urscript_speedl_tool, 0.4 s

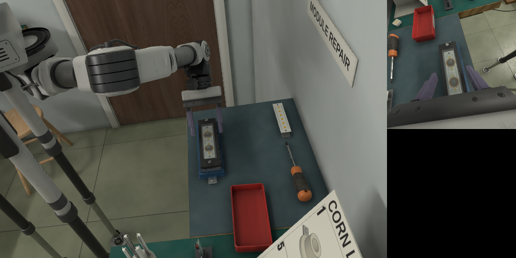R -72 687 685, 2 77 -64, -100 -1 -3, 69. Camera 759, -11 70 71, 99 16 0

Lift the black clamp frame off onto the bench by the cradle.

speedl(in_tool([-0.005, -0.002, 0.052, -0.02, 0.00, 0.02]), a=5)
rq_move(95)
